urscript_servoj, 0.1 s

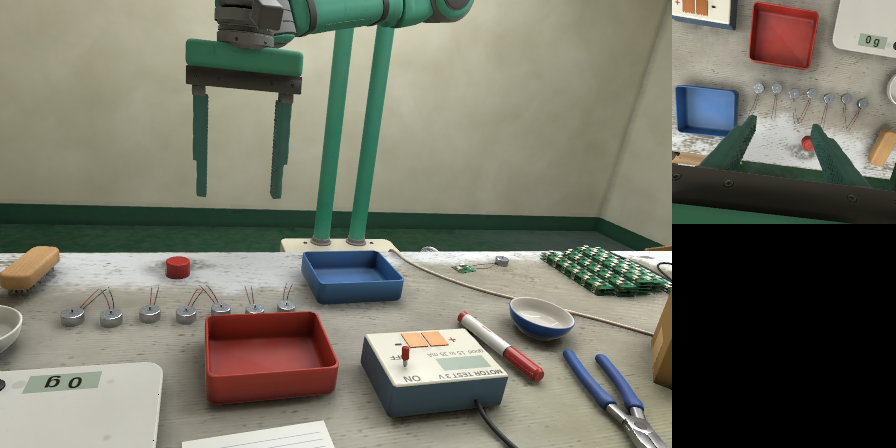R joints 80 74 -76 80 72 -97 -4, 560 -474 910, 5 0 -100, 0 -100 0, 80. Camera 1133 -528 1074, -90 29 -33, 27 96 11
servoj([1.4028, 1.2872, -1.3290, 1.3900, 1.2501, -1.7003, -0.0763])
rq_move(97)

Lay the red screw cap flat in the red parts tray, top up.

servoj([1.4778, 1.2558, -1.3502, 1.3900, 1.2238, -1.6659, -0.1497])
rq_move(112)
